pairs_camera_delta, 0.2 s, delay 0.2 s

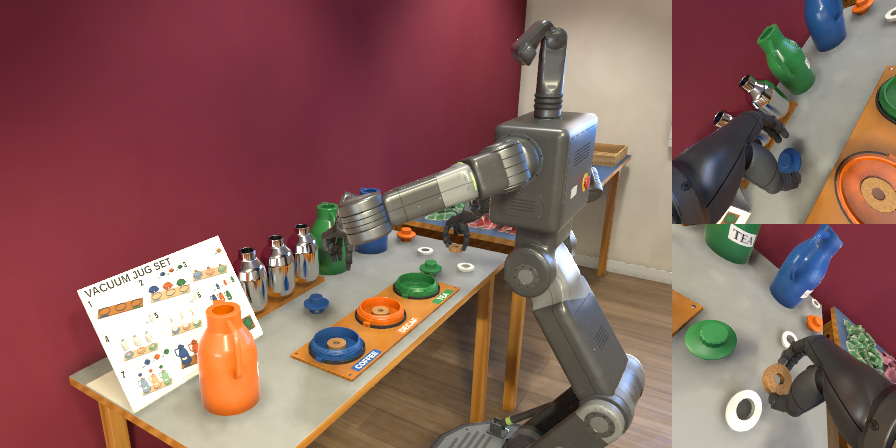R 420 74 2003, 3 94 33, -72 -21 66, 43, tips 15 16 124, 23 75 125, 7 74 125, -10 42 58, -22 41 52. L 19 108 1661, 2 95 33, 41 29 -86, 56, tips 15 -11 124, 24 -82 125, 6 -82 126, -10 -40 66, -22 -39 59. Base. Camera 811, -2 -94 -33

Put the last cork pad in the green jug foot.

R: position x=-71 y=+11 z=-89 rotation rx=-0.5 ry=-9.7 rz=-3.5 grip=-15 thumb thumb_x=+0 thumb_y=+8 thumb_z=-1 index index_x=-1 index_y=-5 index_z=-1 middle middle_x=+0 middle_y=-3 middle_z=-1 ring ring_x=+0 ring_y=+0 ring_z=+0 little little_x=+1 little_y=-1 little_z=+1 | L: position x=+0 y=+0 z=+0 rotation rx=+0.0 ry=+0.0 rz=-0.1 grip=-1 thumb thumb_x=+0 thumb_y=+0 thumb_z=+0 index index_x=+0 index_y=+0 index_z=+0 middle middle_x=+0 middle_y=+0 middle_z=+0 ring ring_x=+0 ring_y=+0 ring_z=+0 little little_x=+0 little_y=+0 little_z=-1 | base forward=+0 left=+0 turn_left=+0.0
